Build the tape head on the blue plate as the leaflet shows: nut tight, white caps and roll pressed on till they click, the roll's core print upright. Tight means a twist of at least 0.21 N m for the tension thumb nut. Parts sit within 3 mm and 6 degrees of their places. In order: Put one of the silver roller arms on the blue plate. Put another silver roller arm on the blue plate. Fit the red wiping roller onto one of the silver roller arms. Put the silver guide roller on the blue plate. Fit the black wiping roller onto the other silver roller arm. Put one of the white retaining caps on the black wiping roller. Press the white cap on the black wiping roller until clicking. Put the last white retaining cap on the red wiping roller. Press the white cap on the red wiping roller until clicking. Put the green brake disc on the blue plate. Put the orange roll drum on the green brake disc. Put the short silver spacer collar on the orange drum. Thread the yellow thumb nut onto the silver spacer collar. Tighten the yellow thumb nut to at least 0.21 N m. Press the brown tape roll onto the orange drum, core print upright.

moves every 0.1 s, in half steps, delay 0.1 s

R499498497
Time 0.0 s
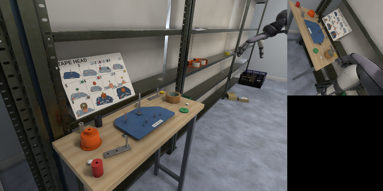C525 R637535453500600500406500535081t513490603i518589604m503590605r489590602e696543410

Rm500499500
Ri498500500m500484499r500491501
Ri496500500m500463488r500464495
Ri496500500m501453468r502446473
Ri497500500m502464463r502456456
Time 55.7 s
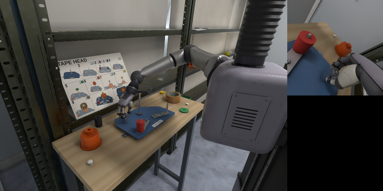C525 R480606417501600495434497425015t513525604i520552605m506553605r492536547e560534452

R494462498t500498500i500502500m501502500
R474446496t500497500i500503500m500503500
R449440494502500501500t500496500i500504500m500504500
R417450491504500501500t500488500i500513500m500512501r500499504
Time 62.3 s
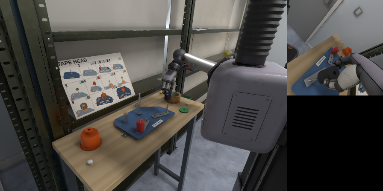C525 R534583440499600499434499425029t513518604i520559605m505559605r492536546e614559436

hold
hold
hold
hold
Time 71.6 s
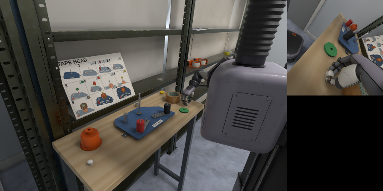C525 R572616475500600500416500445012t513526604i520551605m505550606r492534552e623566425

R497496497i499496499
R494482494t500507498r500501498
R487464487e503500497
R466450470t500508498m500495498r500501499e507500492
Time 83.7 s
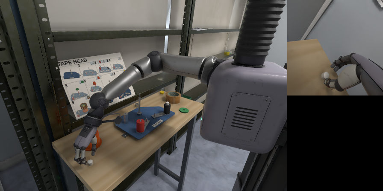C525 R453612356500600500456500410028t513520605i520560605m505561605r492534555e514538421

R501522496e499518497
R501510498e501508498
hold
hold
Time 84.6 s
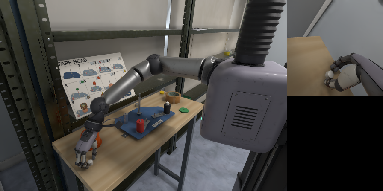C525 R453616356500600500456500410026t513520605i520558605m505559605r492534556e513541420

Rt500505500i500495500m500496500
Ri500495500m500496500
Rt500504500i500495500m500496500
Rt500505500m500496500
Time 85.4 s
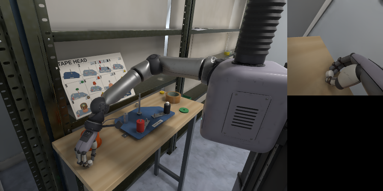C525 R453616356500600500456500410014t513524604i520552605m505550606r492534556e513541420

Rt500508499i500496500m500501499
Rt501507498m500499499r500500498
Ri499495499m500497499r500500498
Rr500500498
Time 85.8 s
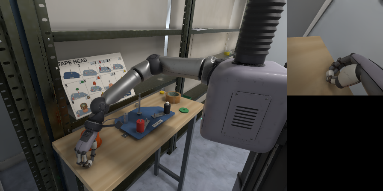C525 R453616356500600500456500410012t512527605i521551606m505552605r492534554e513541420

Rr500500498
hold
Rm500498499r500500498
R502498501
R506482502
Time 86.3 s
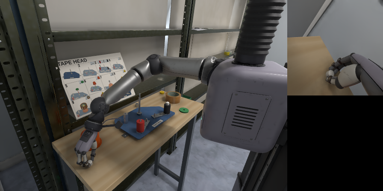C525 R453616356500600500456500410012t512527604i520551606m505551605r492534551e513541420

R511466510
R533452528
R555450550
R578450570
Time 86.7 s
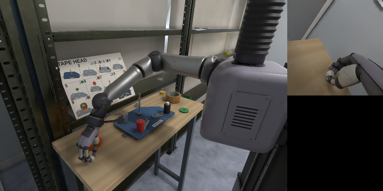C525 R455611358500600500456500410012t512527604i520551606m505551605r492534550e515538423

R590450583t501508498i499495498r500501499e589454587
R598450590500500500500i499494498e607464591
R602450593t502509498m500497499r500501499e619472586
R603452594r500501499e628480579
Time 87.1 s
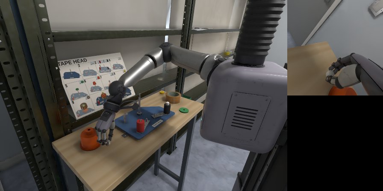C525 R469603372499600500455500410012t512527604i520551606m505551605r492535549e527530436

R603452594r500501499e638492572
R602452591r500500499
R599454588
R590460579
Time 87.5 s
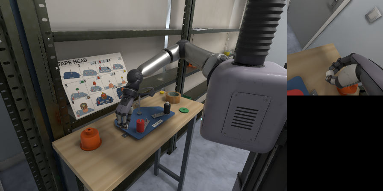C525 R485595387499600500455499411012t513527605i520551606m506551605r492536548e548528448

R576470568
R554488548
R532504530
R515510513
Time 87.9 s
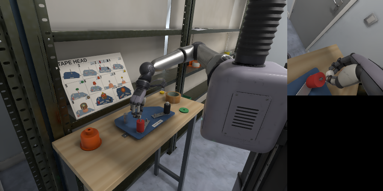C525 R497591398499600500456499410012t513527605i520551606m506551605r492536548e568530452

hold
hold
hold
hold
R500500500
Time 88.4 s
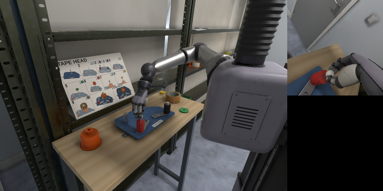C525 R498592399500600500456500410012t513527605i520551606m506551605r492536548e571531453

R499502502497500497500
R499504502494500494500
R499504502492500491500
R497506501492500491500
R498508499
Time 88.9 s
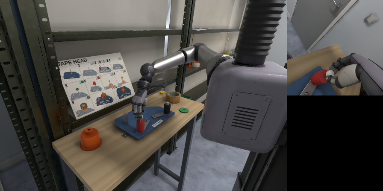C525 R498593400502600497456499410012t513527605i520551606m506551605r492536548e570532453

R498510499
R501510498
R501512498
R501512498
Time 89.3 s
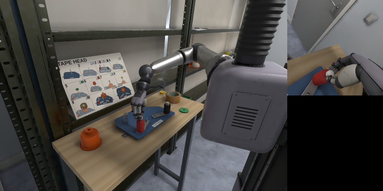C525 R498594400505600495456498410012t513527605i520551606m506551605r492536548e569532453

R501512498
R501512498
R501510498
Rt501508498m500498500
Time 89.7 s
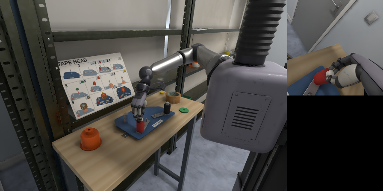C525 R498597400505600495456498410012t513527605i520551606m506551605r492536548e568533453

R501498498
hold
hold
hold
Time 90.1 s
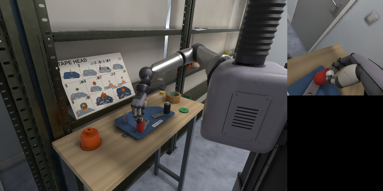C525 R498597400505600495456498410012t513527605i520551606m506551605r492536548e568533453

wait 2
R499498497t501507498i499495498
R499494497t500502500i500498500m500499500
R499486497503500503500t500499500i500501500m500501500
R499478496506500506500t500498500i500502500m500502500
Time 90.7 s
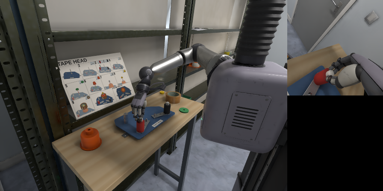C525 R498596400505600495456498410012t513526605i520551606m506552606r492536548e568532453

R502480494508502509500t500497500i500503500m500504500
R502484494508502509500t500496500i500504500m500505500
R502492494506500506500i500505500m500503500r500500501
Rt500499500i500503500r500499504
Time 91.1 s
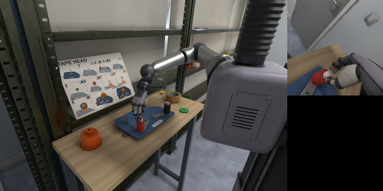C525 R498594399501600498455499411019t513523605i521554606m506555606r492536548e570532453

Rr500499505
R499498497i499500500r500499505
Rr500499504
hold
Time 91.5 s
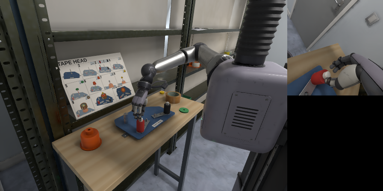C525 R498593399500600500455500410022t513522605i520557606m506557606r492534553e571531453

hold
hold
R499502497
hold
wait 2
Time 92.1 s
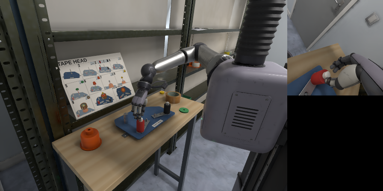C525 R498593399500600500456500410022t513522605i520557606m506557606r492534555e570531453

hold
Rt500507500i500493500m500494500
hold
Rt500507499i500492499m500494499
Rt500506499i500492499m500494499
Rt500505500m500494500
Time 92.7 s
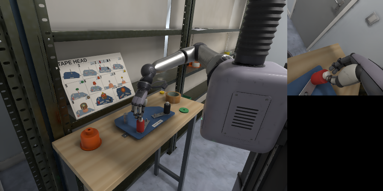C525 R498594399500600500456500410010t513528605i520550606m506551606r492534555e570531453

Rt500504500i500495500
Rt500504500i500496500m500495500
Rt500502500i500499500m500499500
Rt500506498i499497499m499497499r500500499
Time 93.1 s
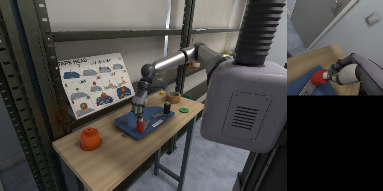C525 R498594399500600500456500410000t513534605i520544606m506545606r492534555e570531453

Rt500506498i499497499m499497499r500500498
Rr500500497
Rt501503499i500498499m500498499
Rr500500498
Rr500501498
R501500498
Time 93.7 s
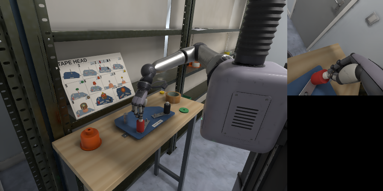C525 R498593399500600500456500410000t513536604i520543605m505543605r492534551e570531453

R501504498
R501510498t500503499
R501516498
R499520497t500505498i499497499m500498499
hold
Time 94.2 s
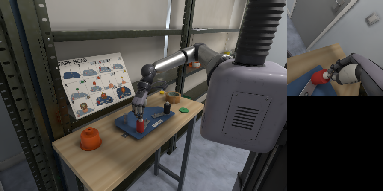C525 R498594399499600500456500410000t513536604i520543605m505543605r492535551e570531453

R499514497r500500499
hold
R498514499
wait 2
R500482500t501503499i500499500m500501500
R506466506499504497500t500494501i501508501m500509501r500500502
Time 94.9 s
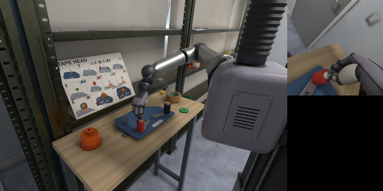C525 R498594399499600500456500410000t512535604i520543605m505542604r492535550e570531453

R524456523495510496500t500484501i501516501m500513501r500499505
R549460542492518493500t500481500i500518500m500518500
R573474565489524490500t500485500i499514499m500514500r500499504
R590488579485530487500r500500502
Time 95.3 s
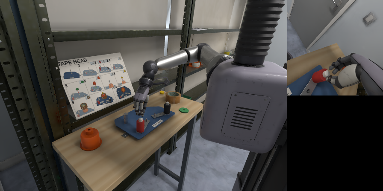C525 R501589402501600499452499412019t513523605i521556606m505555605r492534554e577533453

R595500587484534486500
R599504588484536486500
R600506591484536484500
R602508591484534484500
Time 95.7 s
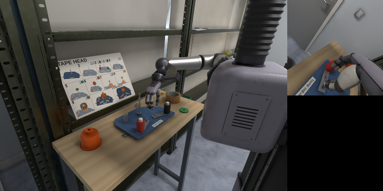C525 R516588415506599489437496423035t513515605i520563605m505563605r492534556e599545448

R602508593484534484500
R602508593484534484500
R602508593486536485500
R602510593486536485500
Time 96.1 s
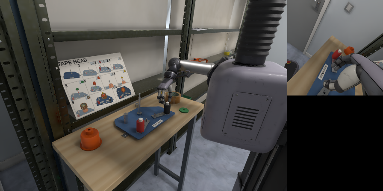C525 R532589430511597478423495437036t512515605i520563605m505563605r492534556e614555437

R602514593484536484500
R600518593484534484500
R595532587486532485500
R587544580488530485500
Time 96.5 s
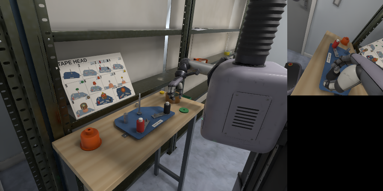C525 R548591445513594468412496453036t512515605i520563605m505563605r492534556e622558430

R566558560491524489500
R545564541494516492500
R523560520
R509548510
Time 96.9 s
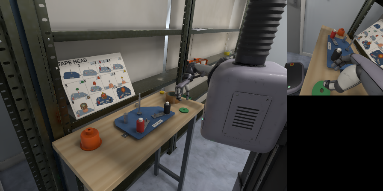C525 R560599455513591460406499467036t512515605i520563605m505563605r492534556e624558427

hold
R500514500
hold
hold
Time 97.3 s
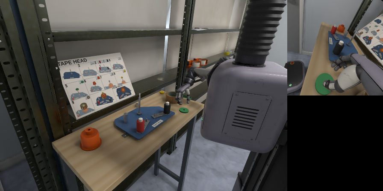C525 R562605457514590459405500468036t512515605i520563605m505563605r492534556e624558428

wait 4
R496498499
hold
hold
Ri500502501
Rt500494501i499508502m499493497
Rt500485501i496517501m499481483
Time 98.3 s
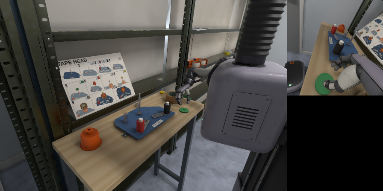C525 R562606457514590460405500468037t512515605i520564606m505563605r492534556e623558428

Rt500478499i496521498m500475467
Rt500480498i495517497m501482463
Rm501492478
Ri497504499
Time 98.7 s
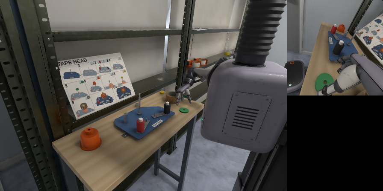C525 R562606457514590460405500468057t512492604i515587604m505537569r492534556e623558428

Rm500500496
hold
hold
R500514500t500509501i500495501
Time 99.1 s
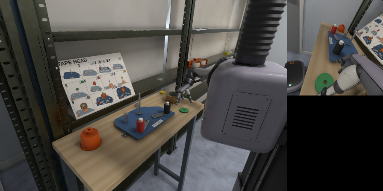C525 R562606457514590460405500468061t512489603i513589604m505537563r492534556e623558428

R503532499
R503546499t500507501i500495501
R501552498t500504501i500495501
R498546499t500501500e493514502
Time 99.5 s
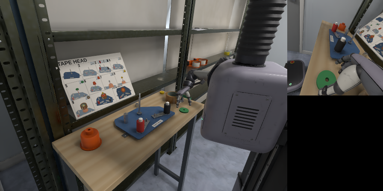C525 R562611457514590459405500468050t513498604i513584605m505537563r492534556e623559428

R498538499i500498500
R498524499
hold
hold
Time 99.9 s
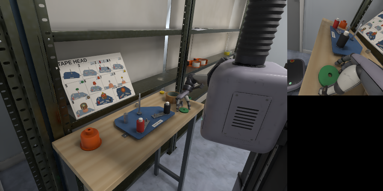C525 R562616457514590459405500468047t513499604i513580605m505537563r492534556e622561428

hold
Rt500505500i500495500
Rt500506500
Ri500495500
Rt499506500i500494500
Rt499506500i500494500
Ri500494500
